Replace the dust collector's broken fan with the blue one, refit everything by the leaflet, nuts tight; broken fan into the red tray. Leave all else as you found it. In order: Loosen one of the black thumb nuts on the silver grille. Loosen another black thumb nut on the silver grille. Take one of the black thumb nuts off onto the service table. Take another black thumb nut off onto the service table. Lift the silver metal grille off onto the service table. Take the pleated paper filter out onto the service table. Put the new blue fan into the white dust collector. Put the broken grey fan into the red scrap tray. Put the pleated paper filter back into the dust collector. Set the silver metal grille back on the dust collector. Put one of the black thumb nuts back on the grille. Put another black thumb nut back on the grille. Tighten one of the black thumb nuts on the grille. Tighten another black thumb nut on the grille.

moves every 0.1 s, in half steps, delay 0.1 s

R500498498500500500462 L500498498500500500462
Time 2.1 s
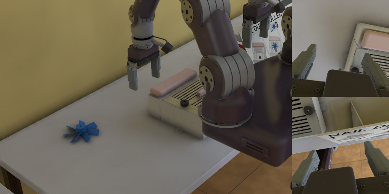C531 R588675623501600499568500573094e600561585 L494693591500600499568500574094e516585549

R487498486500522500500 L508492485500524500500
R464496470501554502500 L516484469502560500500
R447494456501580502500 L523476456502584500500
R440494445500594502500 L525474451500594500500
R436496444500600502500 L525474451500596500500
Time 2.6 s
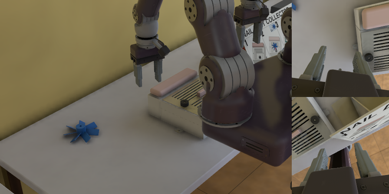C531 R579674617501600500593499535056e599561582 L497690585500600500594500534056e518581544

R434496444498600501500 L526476453500598502500
R436498444497600503500 L527476451498596501500
R436500444499600504500 L527476449498596500500
R436500444497600503500 L527478451500596500500
R436502444497600503500 L527478451500598502500
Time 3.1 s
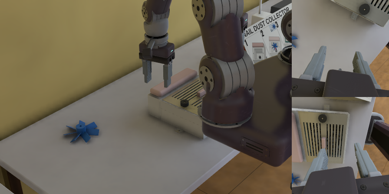C531 R562674603501600501583500444056e593561577 L504683572500600501583500444056e524572534

R436506444497600503500 L527480449498598501500
R438510445497600503500 L527482449498596500500
R446518451498594501500 L526490453498592500500
R456528462500584502500 L525500457498586501500
R473524477500556502500 L518504471498562500500
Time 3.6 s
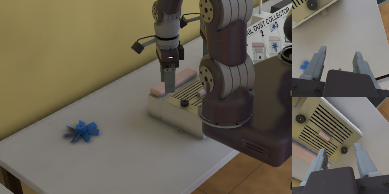C531 R545678589501600501505501400056e583563575 L512680558500600500507501400056e529565523

R488510489
R499500498500504502500 L503498497500504500500
L502498499
R502500499500500502500 L502498499500500500500
B502496500
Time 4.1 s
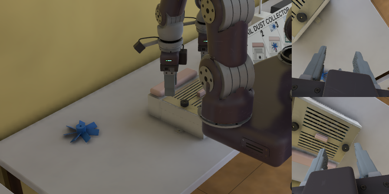C531 R543680588500600500488500401056e578565575 L513680556500600500487500401056e531565521

R500498498 L500500500 B507484500
B513470500
B517459500
B520453500
B520453500
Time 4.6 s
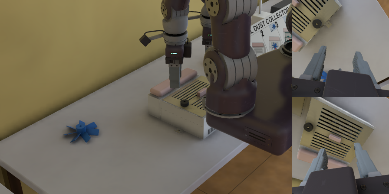C531 R548680602500600500488500401056e583565587 L518680570500600500487500401056e535565533

B517460499
B512471499
B506485500
hold
hold
